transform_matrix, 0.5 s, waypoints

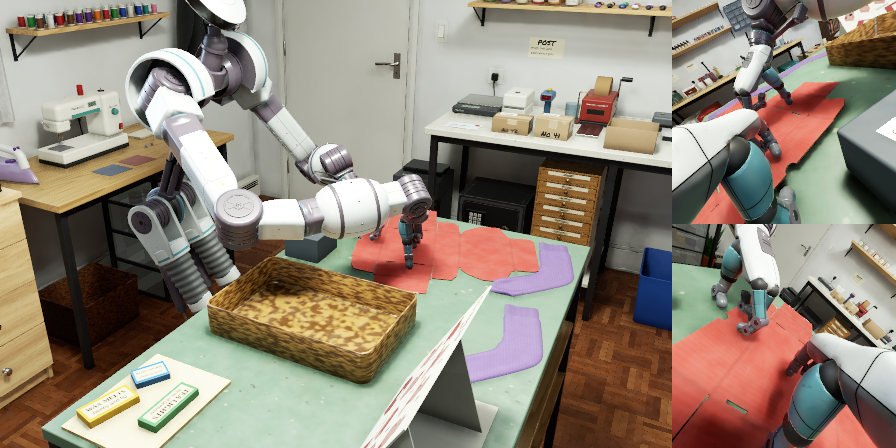R 740 -102 21, 8 4 -100, -11 99 3, 75, tips 21 -11 152, 22 115 156, 8 54 93. L 574 -36 10, 7 -16 -98, -94 32 -12, 32, tips 23 -22 137, 24 -94 138, 9 -54 93. Base. Camera 1055 -1731 843, -29 87 -41, 95 32 0
right matrix: -0.990 -0.111 0.082 0.740 -0.109 0.993 0.036 -0.102 -0.086 0.027 -0.996 0.021; gripper: 0.075; thumb: 0.021 -0.011 0.152; index: 0.022 0.115 0.156; middle: 0.008 0.054 0.093
left matrix: -0.335 -0.940 0.070 0.574 -0.933 0.321 -0.165 -0.036 0.133 -0.120 -0.984 0.010; gripper: 0.032; thumb: 0.023 -0.022 0.137; index: 0.024 -0.094 0.138; middle: 0.009 -0.054 0.093
base: 0.000 0.000 0.000

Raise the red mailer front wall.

right matrix: -0.991 -0.111 0.069 0.735 -0.112 0.994 0.001 -0.103 -0.068 -0.007 -0.998 -0.004; gripper: 0.060; thumb: 0.032 -0.005 0.153; index: 0.027 0.114 0.157; middle: 0.009 0.054 0.094
left matrix: -0.335 -0.940 0.067 0.579 -0.933 0.320 -0.165 -0.035 0.134 -0.118 -0.984 0.007; middle: 0.009 -0.055 0.093
